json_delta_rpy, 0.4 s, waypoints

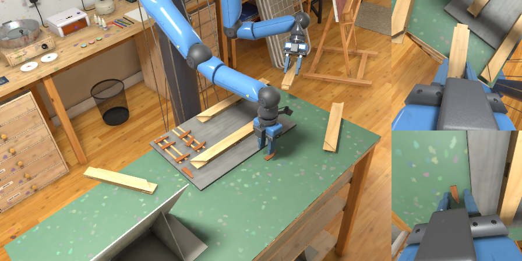R 659 -126 49, 0 -4 -100, -100 -5 0, 35. L 418 250 96, 35 -57 -74, -85 -52 0, 39. Base. Camera 1387 -829 1028, -66 38 -65, 58 81 -11

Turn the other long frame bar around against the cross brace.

{"right": {"position": {"x": -68.8, "y": -39.8, "z": 26.9}, "rotation": {"roll": -20.0, "pitch": -1.0, "yaw": 0.2}, "grip": 0.59}, "left": {"position": {"x": 0.0, "y": 0.2, "z": 0.1}, "grip": 0.31}}
